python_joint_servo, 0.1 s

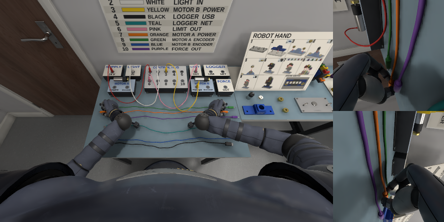R joints 27 39 -76 102 -22 -101 49, 441 -305 14, 2 -82 -57, 100 1 3, 0, tips 14 36 124, 16 58 126, 6 44 68, -10 40 60, -21 40 55. L joints -2 25 -33 102 -45 -81 24, 440 335 13, 1 82 -57, -100 0 -3, 0, tips 14 -36 124, 16 -59 125, 6 -44 69, -10 -40 61, -21 -39 55. Torso joints 776. Base. Head 0 63. Camera 113 0 667, 45 0 -89, 0 -100 0
right.servo_j([0.473, 0.674, -1.330, 1.776, -0.377, -1.764, 0.852])
right.gripper.move(0.000)
right.move_thumb(0.014, 0.036, 0.124)
right.move_index(0.016, 0.058, 0.126)
right.move_middle(0.006, 0.044, 0.068)
right.move_ring(-0.010, 0.040, 0.060)
right.move_little(-0.021, 0.040, 0.055)
left.servo_j([-0.037, 0.435, -0.572, 1.785, -0.778, -1.417, 0.412])
left.gripper.move(0.000)
left.move_thumb(0.014, -0.036, 0.124)
left.move_index(0.016, -0.059, 0.125)
left.move_middle(0.006, -0.044, 0.069)
left.move_ring(-0.010, -0.040, 0.061)
left.move_little(-0.021, -0.039, 0.055)
torso.move(0.776)
base.move(0.000, 0.000, 0.000)
head.move(0.000, 1.101)

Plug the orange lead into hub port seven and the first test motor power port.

right.servo_j([0.481, 0.693, -1.317, 1.841, -0.369, -1.803, 0.820])
right.move_thumb(0.016, 0.048, 0.120)
right.move_index(0.018, 0.045, 0.121)
right.move_middle(0.006, 0.044, 0.066)
right.move_ring(-0.010, 0.041, 0.058)
right.move_little(-0.021, 0.040, 0.053)
left.servo_j([-0.040, 0.443, -0.560, 1.852, -0.763, -1.453, 0.364])
left.move_thumb(0.016, -0.047, 0.120)
left.move_index(0.018, -0.047, 0.121)
left.move_middle(0.006, -0.044, 0.066)
left.move_ring(-0.010, -0.040, 0.059)
left.move_little(-0.021, -0.039, 0.053)
